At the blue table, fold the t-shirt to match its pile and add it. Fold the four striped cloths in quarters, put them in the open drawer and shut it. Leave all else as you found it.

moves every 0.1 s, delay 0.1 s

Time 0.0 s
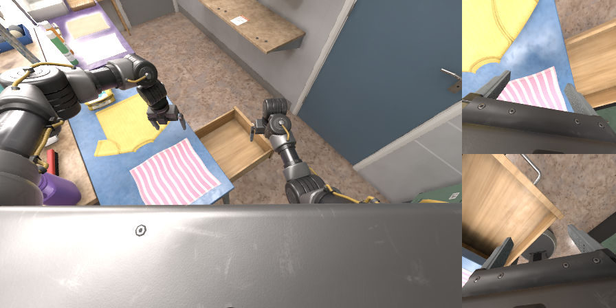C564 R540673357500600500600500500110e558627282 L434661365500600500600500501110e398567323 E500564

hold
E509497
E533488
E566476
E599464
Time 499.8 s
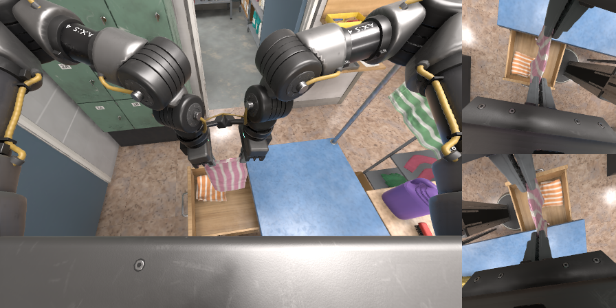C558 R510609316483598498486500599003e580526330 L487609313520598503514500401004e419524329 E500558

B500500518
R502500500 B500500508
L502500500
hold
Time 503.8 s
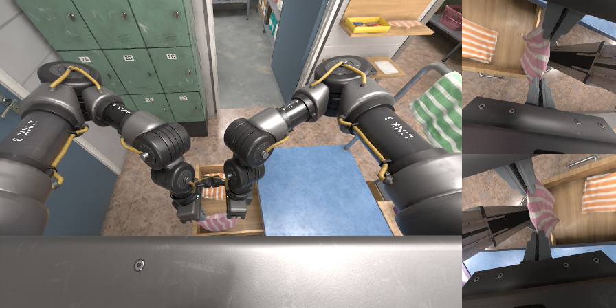C558 R500640282484595475493525597003e560558332 L478640280519595477507475403004e417560329 E500558

R499517502501500500500e499514497 L500518501500500500500
R499516511504500500500e500510498 L499516511503500500500
R499515520506500501500 L498515520506500500500
R499515524506500501500 L497515524506500500500e494502497
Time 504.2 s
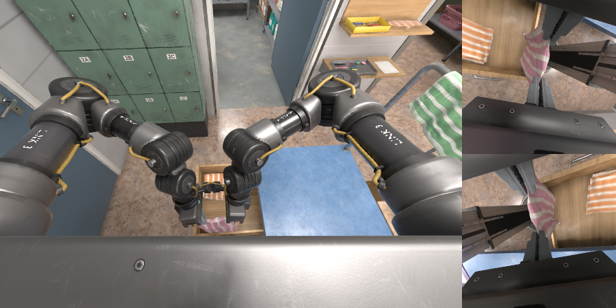C558 R499647282484596475493524597003e559564330 L478647280519595477506475403004e415567328 E500558

R499515524506500500500 L498515524506500501500
R499516522505500500500 L499516523506500501500
R498516520505500501500 L499516520505500500500
R498516519505500501500 L499516518504499500500
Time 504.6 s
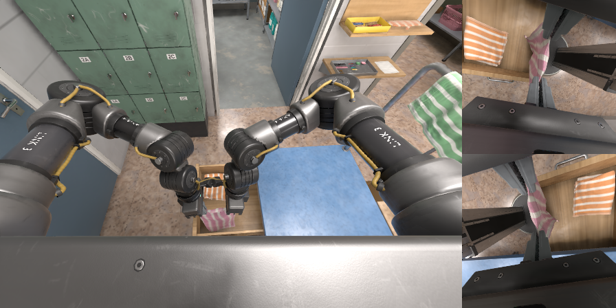C558 R499654291484597482493517598003e561567330 L477654290518597485507484402004e413568327 E500558

R499517517505500500500 L499516518504499500500
R499517517504500500500 L498517517505500500500
R499516517504500500500 L498517517505500500500
R499516517504500501500 L499516516504500500500
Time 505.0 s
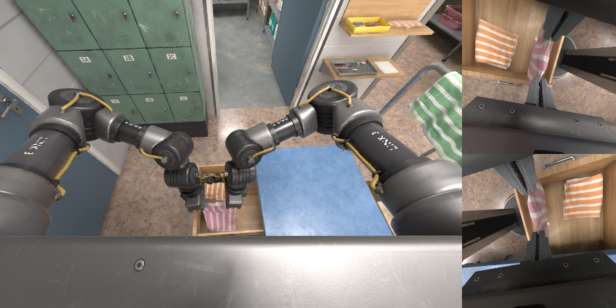C558 R498661299484598488493511599003e562570329 L477661297518598491507489401004e411572325 E500558

R499516516504500501500 L499515516503500500500
R499515515503500500500 L499515515503500501500
R499514514503500500500 L499515514503500500500
R499514513e498504499 L499514514502500500500
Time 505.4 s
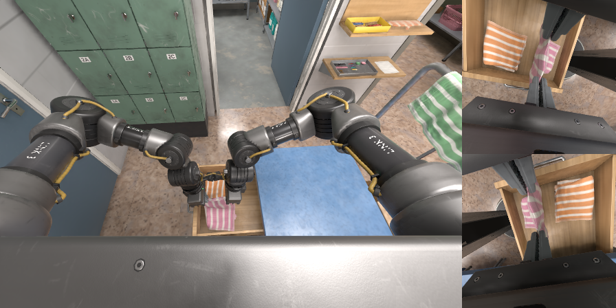C558 R498667305483598493493506600003e562574328 L476668304518598496507494400004e409576323 E500558

R499514513502500500500 L499514514502500500500
R499513513 L500514513
R499513512 L499513512502500500500
R500513512502500501500 L499512511e501502499
